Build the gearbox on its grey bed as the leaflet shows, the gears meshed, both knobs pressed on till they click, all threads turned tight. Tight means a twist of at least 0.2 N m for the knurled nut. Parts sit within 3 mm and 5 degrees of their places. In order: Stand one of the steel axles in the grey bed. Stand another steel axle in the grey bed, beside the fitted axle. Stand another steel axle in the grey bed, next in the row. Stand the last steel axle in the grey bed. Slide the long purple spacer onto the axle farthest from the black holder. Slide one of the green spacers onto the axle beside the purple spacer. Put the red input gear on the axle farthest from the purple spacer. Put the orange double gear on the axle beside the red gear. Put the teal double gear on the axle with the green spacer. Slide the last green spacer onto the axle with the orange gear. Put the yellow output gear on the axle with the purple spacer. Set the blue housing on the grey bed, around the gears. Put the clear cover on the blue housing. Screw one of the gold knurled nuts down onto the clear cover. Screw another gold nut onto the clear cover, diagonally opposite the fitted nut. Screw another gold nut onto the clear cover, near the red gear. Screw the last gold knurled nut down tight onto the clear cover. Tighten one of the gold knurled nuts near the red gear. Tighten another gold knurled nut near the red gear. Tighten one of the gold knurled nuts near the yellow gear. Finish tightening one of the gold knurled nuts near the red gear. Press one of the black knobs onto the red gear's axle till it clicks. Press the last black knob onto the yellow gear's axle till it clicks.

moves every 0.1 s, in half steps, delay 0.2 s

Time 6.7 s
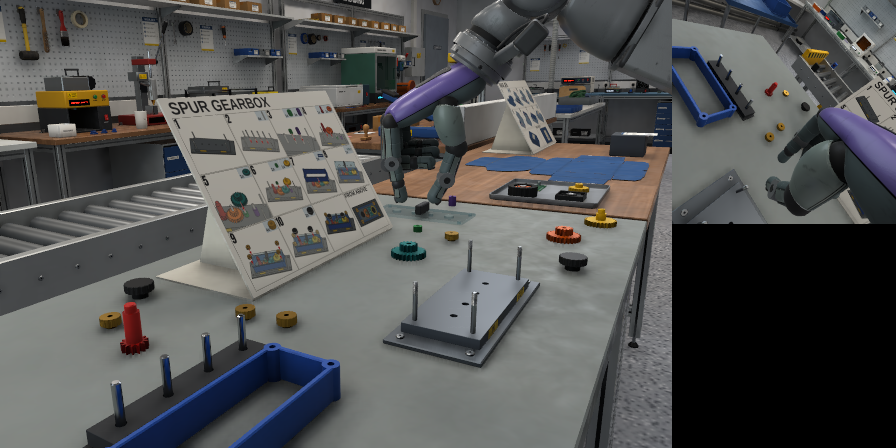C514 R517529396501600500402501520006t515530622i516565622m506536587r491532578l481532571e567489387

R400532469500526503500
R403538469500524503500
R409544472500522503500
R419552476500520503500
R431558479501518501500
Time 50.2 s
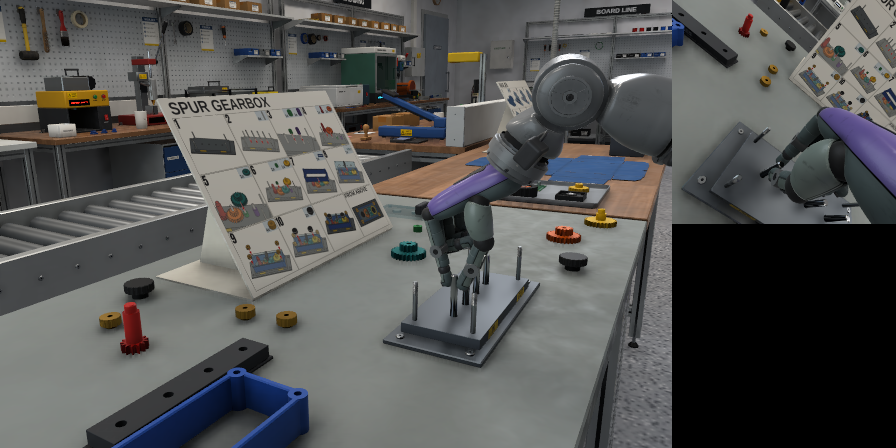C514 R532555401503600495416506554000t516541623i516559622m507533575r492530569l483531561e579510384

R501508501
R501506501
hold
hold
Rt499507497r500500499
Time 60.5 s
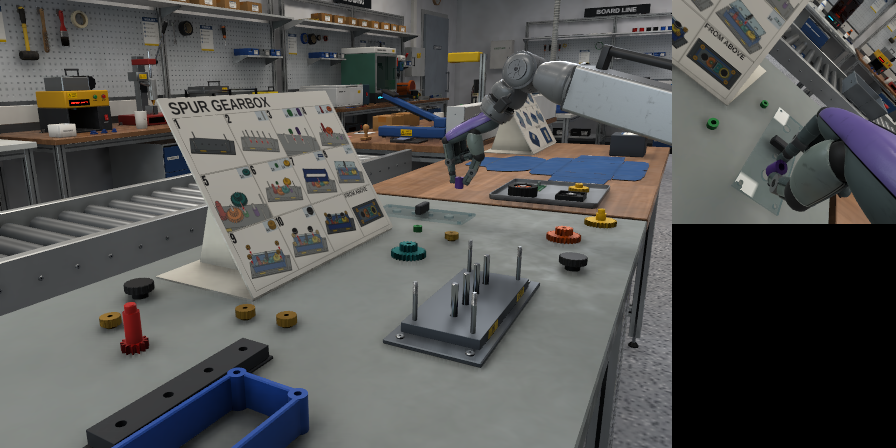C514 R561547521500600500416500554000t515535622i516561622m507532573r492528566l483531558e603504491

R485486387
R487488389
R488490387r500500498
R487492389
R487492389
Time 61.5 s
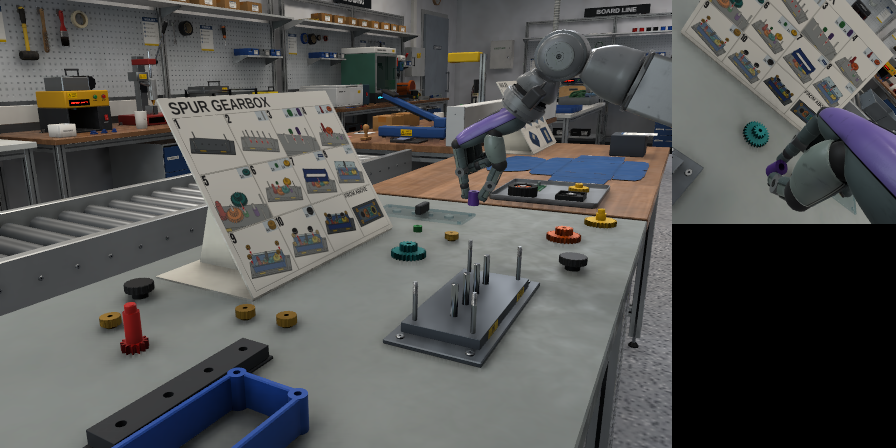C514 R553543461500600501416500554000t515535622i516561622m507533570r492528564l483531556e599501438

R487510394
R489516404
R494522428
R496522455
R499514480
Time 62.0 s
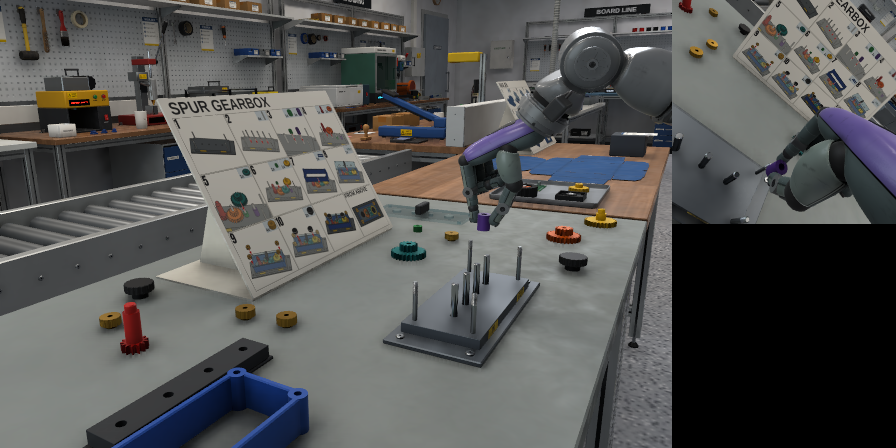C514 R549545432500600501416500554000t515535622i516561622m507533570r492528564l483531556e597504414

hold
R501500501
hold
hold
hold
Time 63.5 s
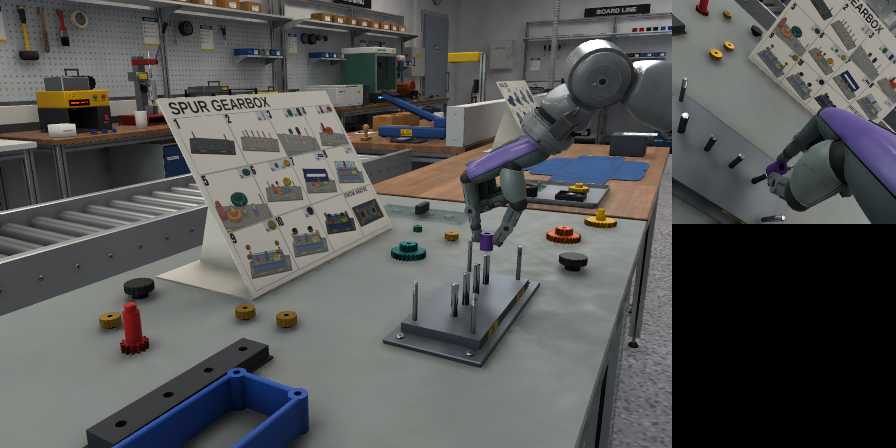C514 R548549426500600500416500554000t515535622i516561622m507533570r492528564l483531556e597507410

R501506501
R501504501
R501504501
R503502500
R503504500
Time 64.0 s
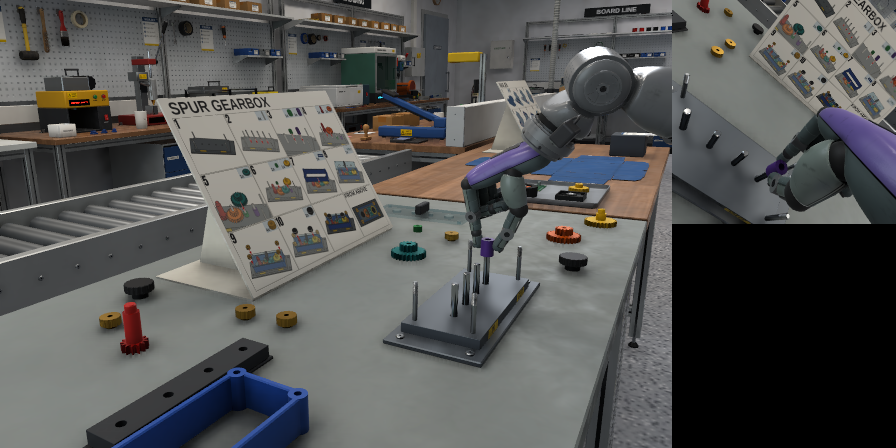C514 R548551426500600500416500554000t515535622i516561622m507533570r492528564l483531556e597509409

R501508501
R501510501
R503510500
R503510500
R501510501
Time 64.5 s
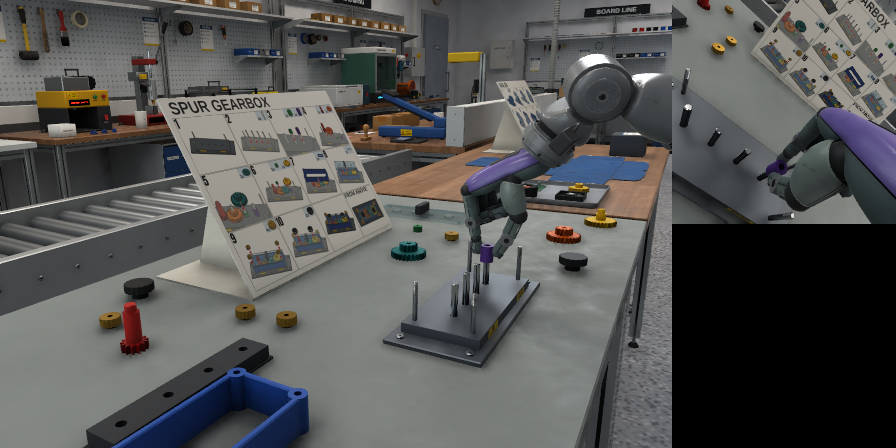C514 R548553426500600500416500554000t515535622i516561622m507533570r492528564l483531556e597510409

R501508501t503514495i501491498
R501508501
R503510500
R503510500
R503510500
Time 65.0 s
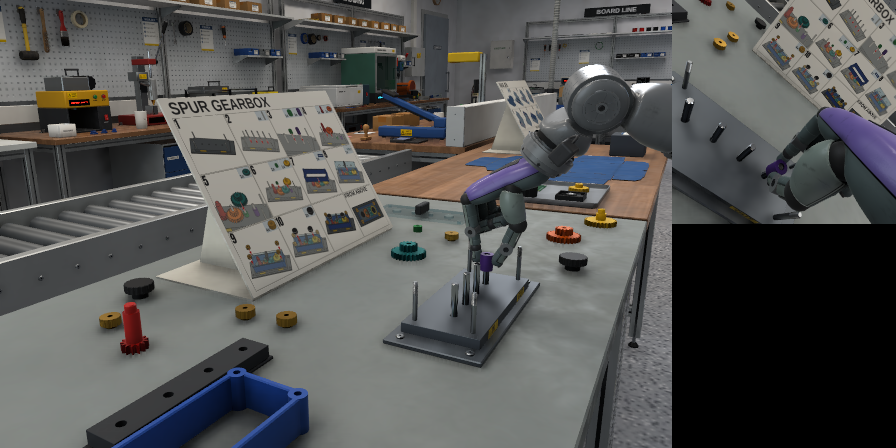C514 R548556426500600500416500554000t516535622i516561622m507533570r492528564l483531556e598513409

R501510501
R501510501
R501510501
R503508500
R503504500
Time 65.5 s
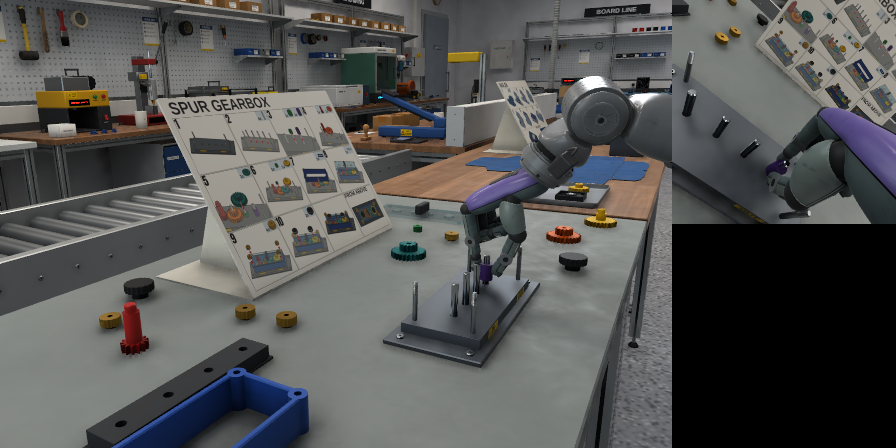C514 R548560426500600500416500554000t516535622i516561622m507533570r492528564l483531556e598515409

R501502501
hold
hold
hold
R503498500500498497500t501507498i501495499
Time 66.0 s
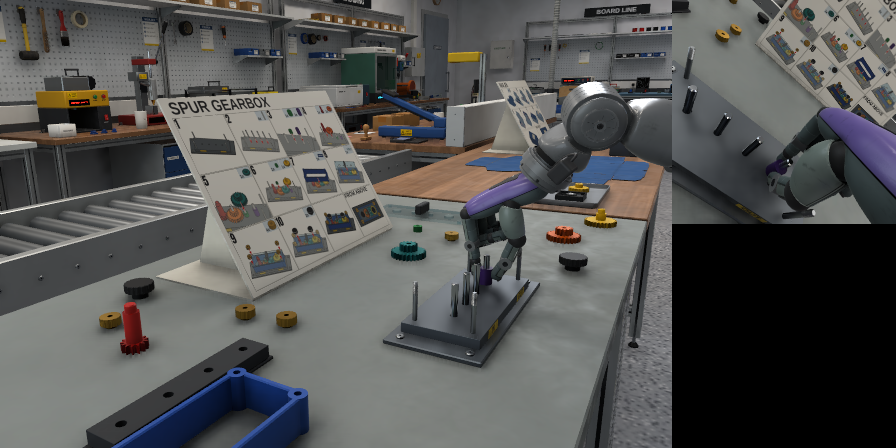C514 R548561426500600500416500554000t516535622i516561622m507533570r492528564l483531556e598517409

R503498500500496497500t499500500i500499500r500500501
Rt500499500i500501500r500500501
Rr500500499
Rt501499499i500501500r500500499
Ri500501500
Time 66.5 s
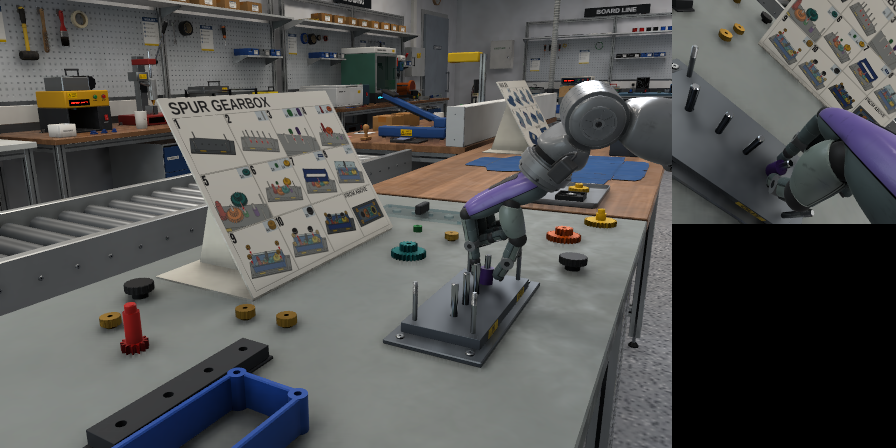C514 R548561426501600500415501552000t516534622i516563622m507533570r492528565l483531556e597516410

Rt500495500i499505501m500500501r500500501
Rt499492500i499509500m500502505r500501506l500501505
Ri499506500m500501510l500499507
Rm499502512r499502510l499501507
Rl500500504
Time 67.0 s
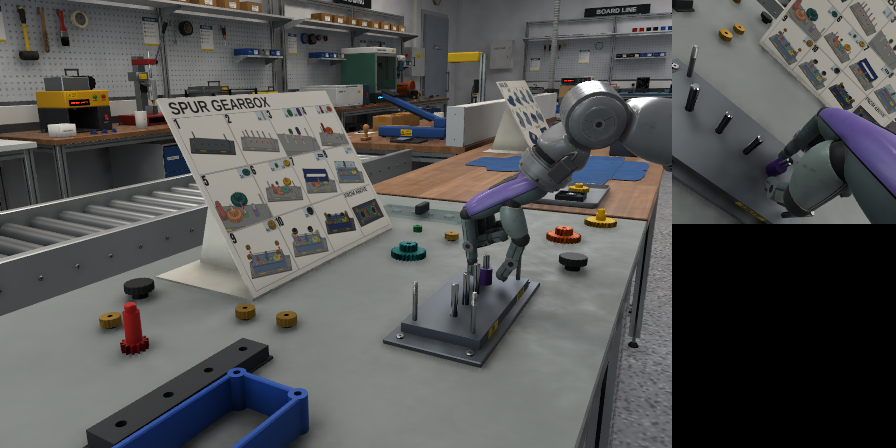C514 R548561426501600500415501552009t516528622i515569623m507534573r492529568l483531559e598516410

Rm500501503r499502506l500502508
R501490501m500501503l500501506
R502476504t500501500i500501500m500501504r500501502l500501505
R501450520i500502500
R500428538t500505499i501497500m500500501r500500498l500500501
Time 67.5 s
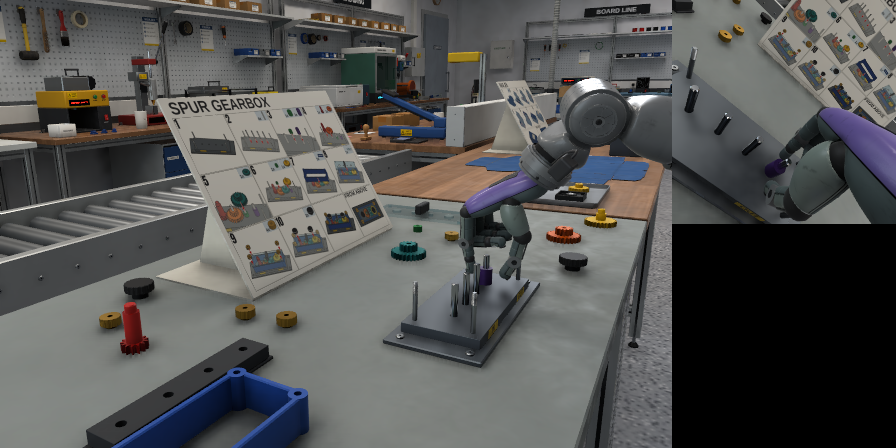C514 R548560426501600500415501552013t515525622i515570623m507535584r491531578l482532569e597516410

R499428565499502501500t500501500i500501500m500500501r500500499l500501501
R498438586t500499500i500498500
R497450599501502501500t500501500i500501500m500501500
R495460605t500506499i500495500m500499497r500499497l500500499
R493468609t500499500i500500501m500501500r500499500l500500501
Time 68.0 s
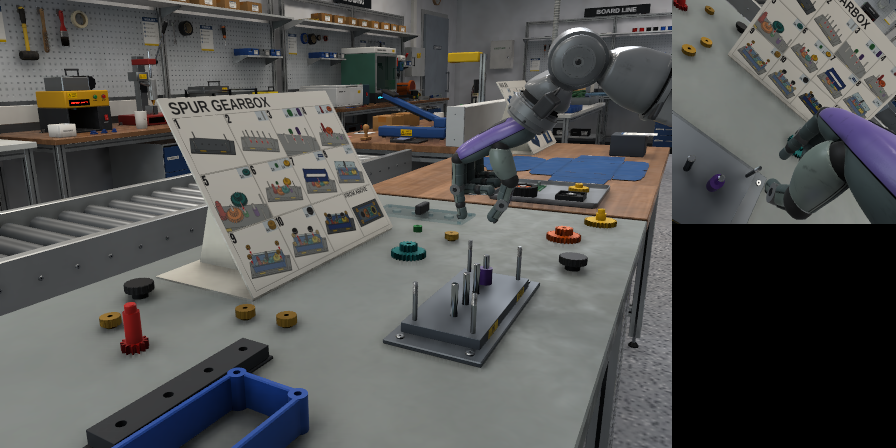C514 R548543441501600499415501553011t515527621i515570623m506536587r491532578l482532570e596503421

R492474611500502500500t500499500
R491478609501504501500t500496501i500501500m500501501r500500501
R488482609
R484488608
R481492608500502500500
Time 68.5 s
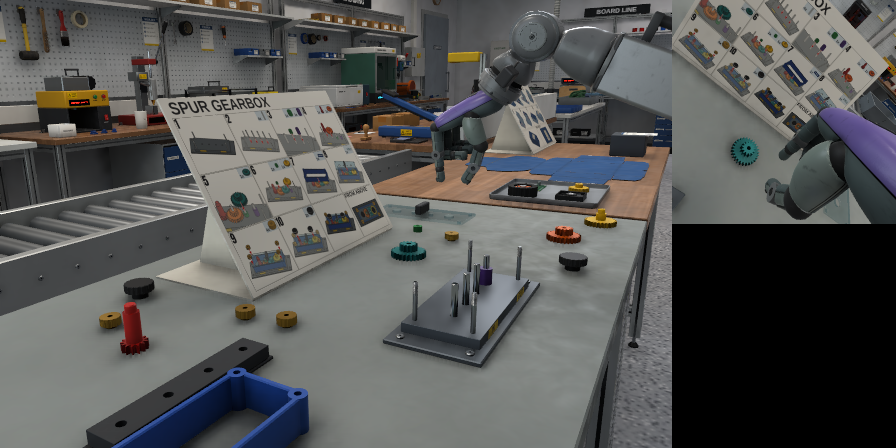C514 R545536470500600499416501555011t515527622i515569623m506537587r491531579l482532570e591495445

R478496608501504501500r500500499
R474500607
R469506606
R465512604501502501500
R459518599501504501500
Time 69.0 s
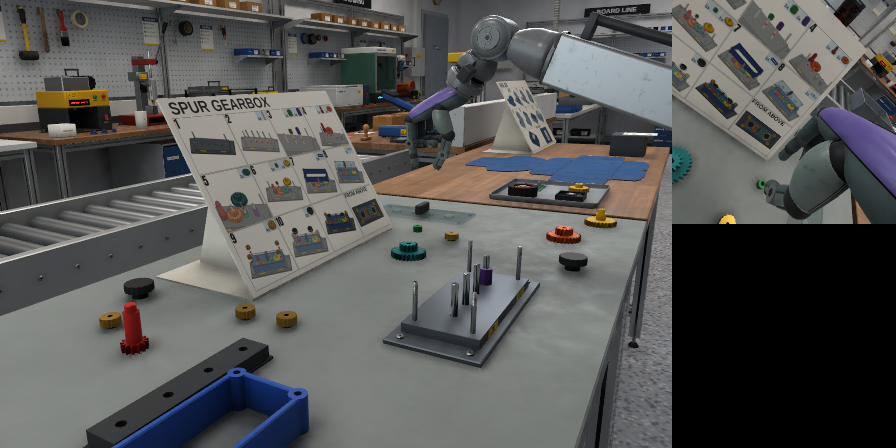C514 R538535500500600499417501556012t515526622i515569623m506537586r491531579l482532570e584493471

R456526593
R455540589
R456552579501502501500
R460566564
R469572545
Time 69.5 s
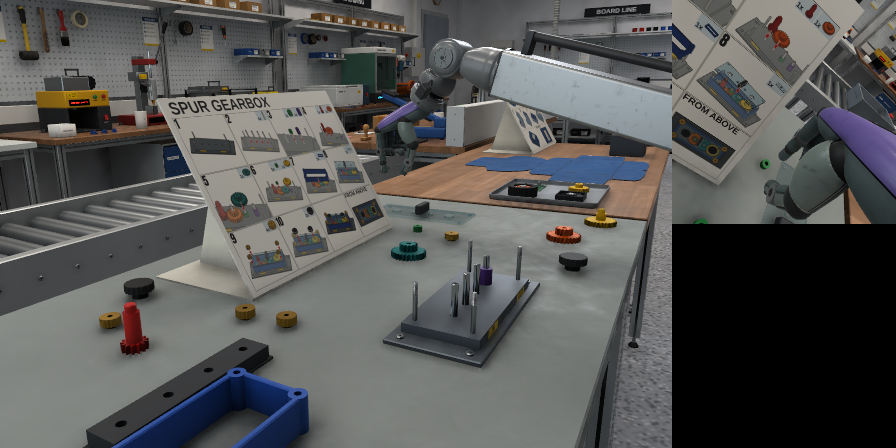C514 R527543526500600499418501557012t515526622i515569623m506537586r491531579l482532570e571498495

R482564525
R495546509501502501500
R501524501
R501504499
hold
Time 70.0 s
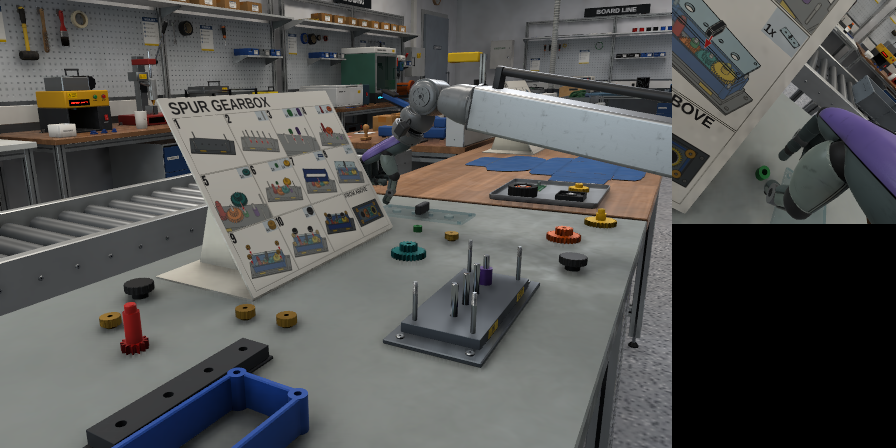C514 R521559535500600499419501558012t515526622i515569623m506537586r491531579l482532570e564512505

hold
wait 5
R501502499
R501506499
R500508500
R501510501
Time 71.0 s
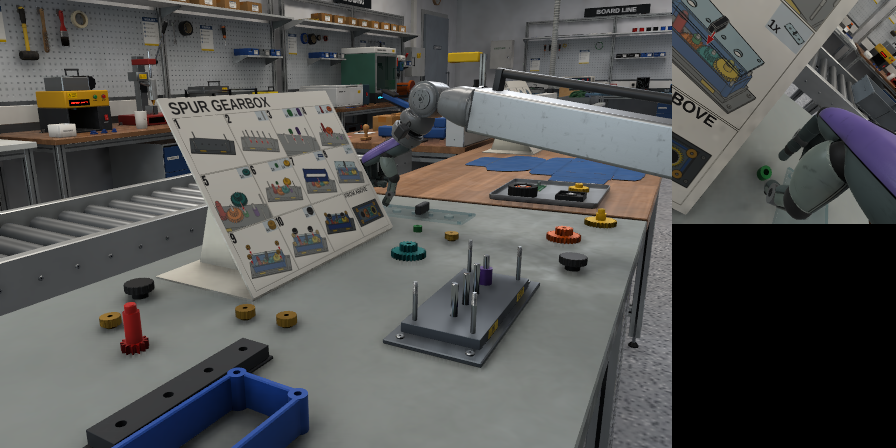C514 R520560534500600500419500559012t515526622i515569623m506537586r491531579l482532570e564513505

R500510500
R501508499501500501500
R501508499
R503508500
R501508501
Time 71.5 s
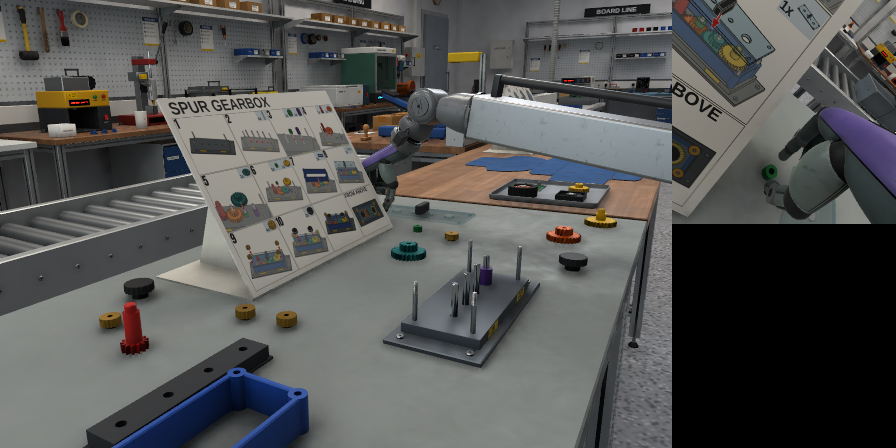C514 R520563534500600500419500559012t515526622i515569623m506537586r491531579l482532570e564516505

R501508501
R503508500
R503506500
R503504500
R503502500
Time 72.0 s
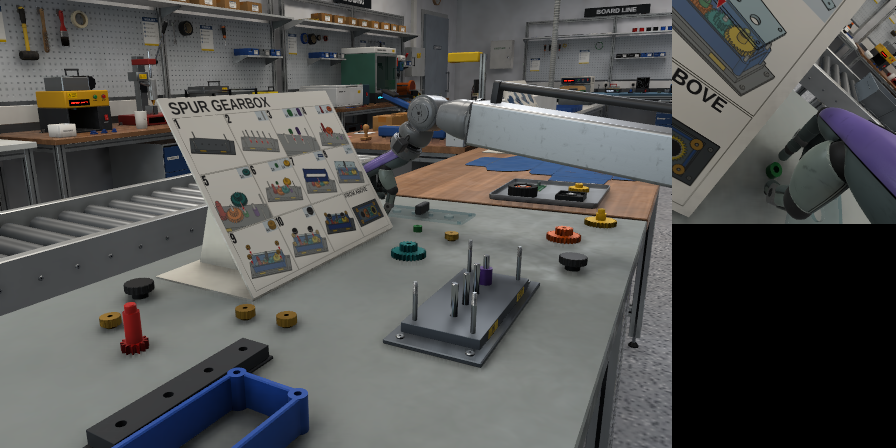C514 R520566534500600500419500559012t515526622i515569623m506537586r491531579l482532570e564519505

R501502499
R501502499
R503498500
hold
hold
hold
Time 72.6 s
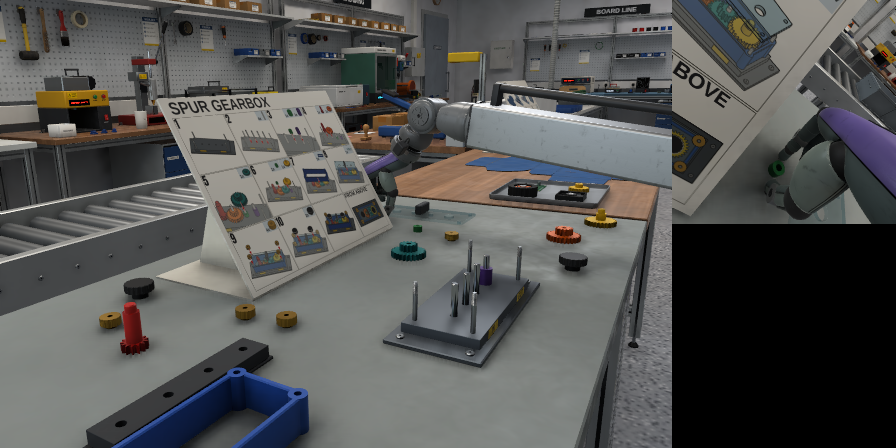C514 R520567534500600500419500559012t515526622i515569623m506537586r491531579l482532570e564520505

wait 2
R503496500500498500500t500501500i500499500
R503496500500496500500t500505500i500496500
R503496500500496500500
Rt500504500i500496499
Rt500504500i501496499
Rt499504500i500498500
Rt500504500i500502500
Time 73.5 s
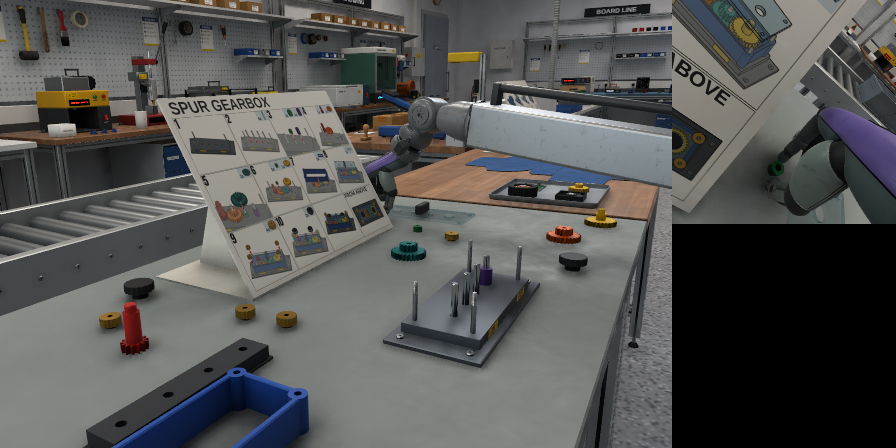C514 R520567535500600500418500557005t515531622i515565623m506537586r491531579l482532570e564519505

Rt500504500
Rt500504500i500498500
Rt500504500i501496499
Rt500500499i500499500
Rt501505498i501495499m500499499r500500498l501500500
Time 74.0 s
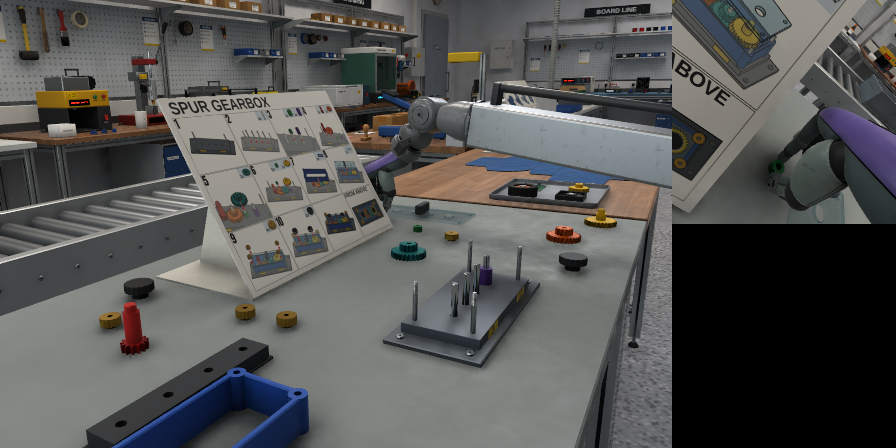C514 R520567535500600500418500557000t515536622i515565623m506537586r491531579l482532570e564519505

Rt501510496i501491498m500498496r500499496l501499497
R503490500t501512495i501488497l502499496
R506478497m500498496r500499496
R517454485m500498496r500499496l502499496
R532436469m500498496r500499496l501499496
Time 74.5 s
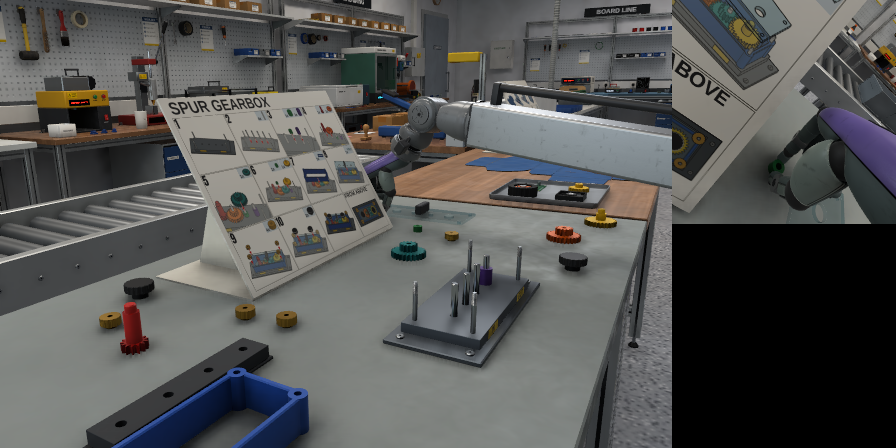C514 R520566535500600500418500557000t515537621i516563622m506535583r491531576l483531568e564519505

R548434449t502510497m500499496r500499496l501499496
R559446432m500499496r500499496l501499496
R561456417m500499496r500499496
R557466411500498500500t501511496m500499496r500499496l500500498
R551474402m500499496r500499496
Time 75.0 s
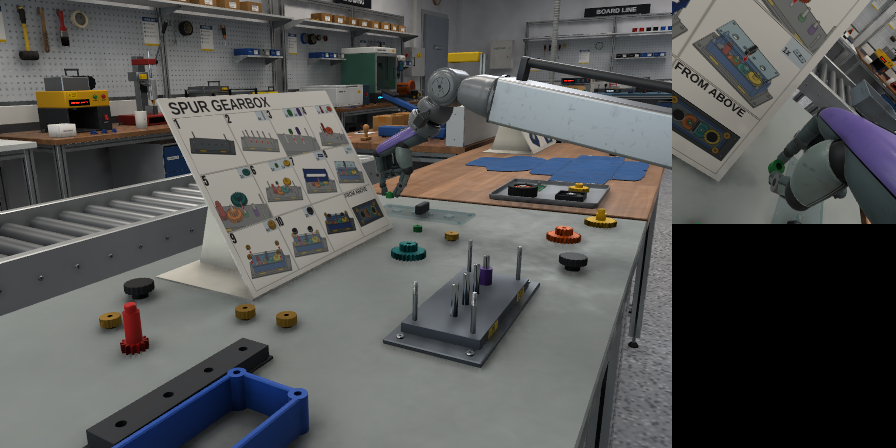C514 R529553524500600500418499557000t515537621i516563622m507533578r492529571l484530561e573508495

R542478397m500499496r500499496l500501499
R536482394
R531484392499498499500t502511496m500500497r500500497l500501499
R523488390
R518492391
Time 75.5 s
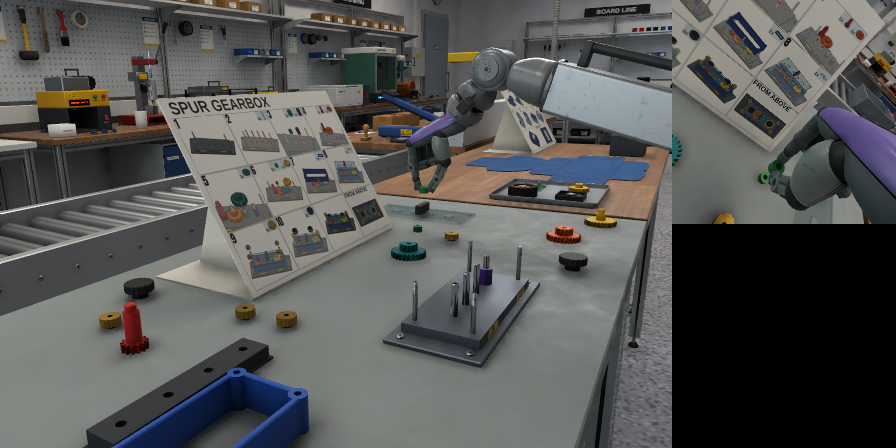C514 R541546498499600501417499556000t515537622i516563622m507532572r492528567l483530558e586503471

R512492388
R509494391r500501498l501500500
R507496391499498499500
R505498389
R499500390
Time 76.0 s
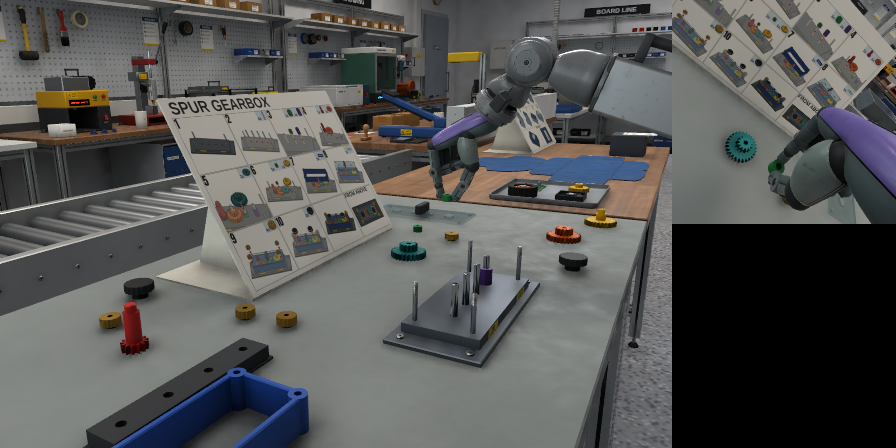C514 R545544469500600501417499556000t515537622i516563622m507532570r492528565l483531557e592502445

R498504388
R497506390
R497506393
R495510397499498501500
R496516408
